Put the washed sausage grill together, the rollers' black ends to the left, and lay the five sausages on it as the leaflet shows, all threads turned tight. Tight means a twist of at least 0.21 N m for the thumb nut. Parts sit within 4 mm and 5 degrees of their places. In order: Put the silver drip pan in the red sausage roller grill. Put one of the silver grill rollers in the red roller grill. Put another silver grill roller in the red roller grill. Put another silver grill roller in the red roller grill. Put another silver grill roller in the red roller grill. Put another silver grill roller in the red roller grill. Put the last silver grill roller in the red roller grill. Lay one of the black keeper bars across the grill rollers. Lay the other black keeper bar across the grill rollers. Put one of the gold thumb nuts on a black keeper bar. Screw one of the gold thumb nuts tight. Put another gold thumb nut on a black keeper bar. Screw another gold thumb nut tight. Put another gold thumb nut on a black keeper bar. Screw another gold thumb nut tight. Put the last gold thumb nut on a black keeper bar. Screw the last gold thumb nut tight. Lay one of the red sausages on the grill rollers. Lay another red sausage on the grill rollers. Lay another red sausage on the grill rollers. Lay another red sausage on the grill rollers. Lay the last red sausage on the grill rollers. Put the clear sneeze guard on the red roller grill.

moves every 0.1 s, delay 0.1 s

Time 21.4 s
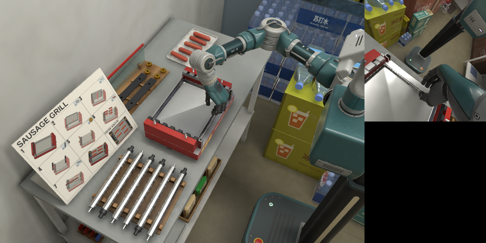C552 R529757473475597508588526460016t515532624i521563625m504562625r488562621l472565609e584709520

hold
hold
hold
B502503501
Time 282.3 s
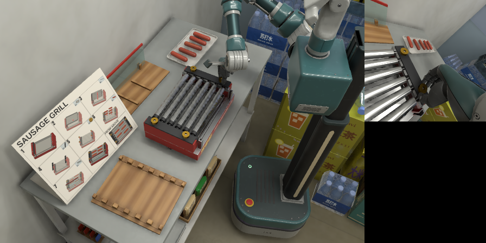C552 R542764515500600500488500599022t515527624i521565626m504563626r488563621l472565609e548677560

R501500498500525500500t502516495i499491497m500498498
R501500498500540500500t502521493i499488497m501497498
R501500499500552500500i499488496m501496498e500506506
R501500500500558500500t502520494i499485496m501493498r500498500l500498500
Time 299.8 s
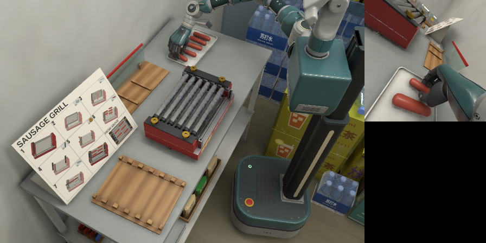C552 R497790579492599489441486420017t516530624i521563625m504562625r488560621l472559609e587712598

R501473492500496500500r500499500
R501467482501488500500
R501465469502479499500
R501467456502471499500
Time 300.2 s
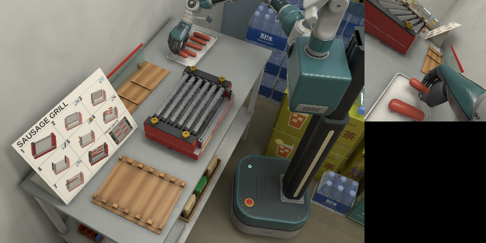C552 R497780575493599489450487414017t516530624i521563625m504562625r488561622l472559609e586708598

R502468448503465499500
R502470444503462499500
R503470443504462499500e459483478
R503471443503462499500
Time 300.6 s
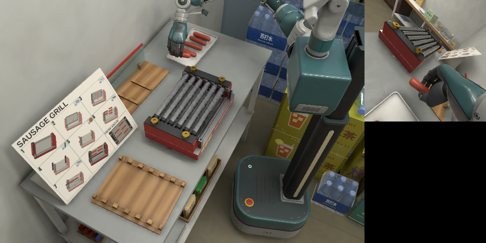C552 R498767555499600491496491400017t516530624i521563625m504562625r488561622l472559609e573703592

R503471443503462500500
R503476443503461501500
R503482441503460501500
R504492441503460501500
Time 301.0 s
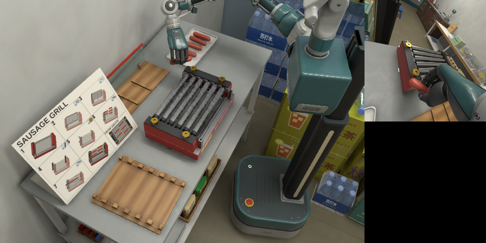C552 R499758535501600496541495409017t516530624i521563625m504562625r488561622l472559609e561698583

R503502442503461502500
R503509452502467502500
R503509465501477501500t499510498i500494499m500497499r500498499e478500469
R502506481500487501500
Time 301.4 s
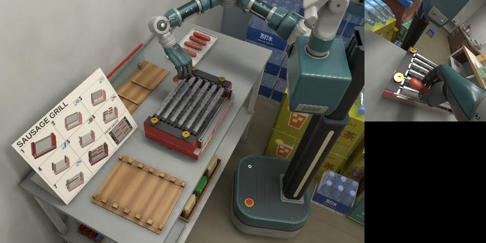C552 R500758513500600500582500443017t516530624i521563625m504562625r488561622l472559609e546697566

R502502492
R501501498500499500500t499512497i500493498m500496499r500499500l500499500
hold
hold
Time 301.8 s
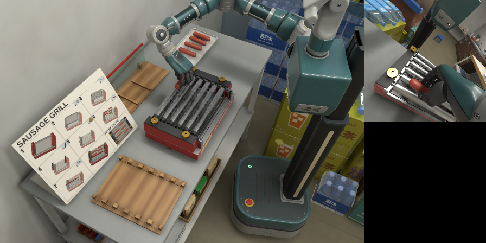C552 R501760509500600500588500453017t515530625i521562626m504562625r487561622l472559609e543696561

R501503498500499500500
R502507499500497500500
R502511499500497500500
R501513499501497500500
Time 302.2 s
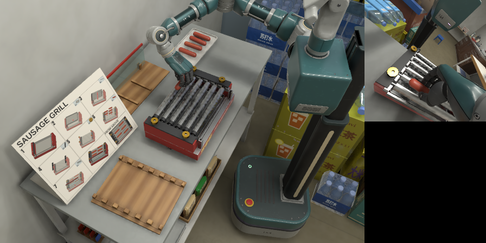C552 R501761509500600500589500454017t515530625i521562625m504562625r487561622l472558609e542697561

R501511499
R501507499t500509498i500495499m501497499
R501503499t500503500i500498500m500499500r500499500
Rt500499500i500501500m500501500r500501500l500501500
